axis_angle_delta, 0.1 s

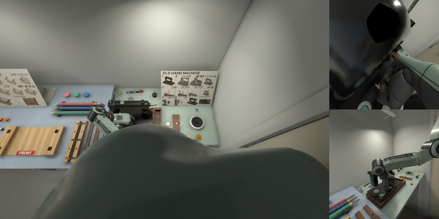R 532 104 69, 0 0 -100, -16 -99 0, 9, tips 22 36 128, 24 74 131, 8 54 76, -13 51 68. Base. Camera 91 -22 981, 43 -17 -89, -36 -93 0

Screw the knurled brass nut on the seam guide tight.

position: 0.0 0.0 0.0; rotation: 0.53 0.43 0.73 0.4; gripper: 0.0; thumb: 0.0 0.5 -0.2; index: 0.1 -0.6 -0.3; middle: 0.0 0.0 0.0; ring: 0.0 0.1 0.0
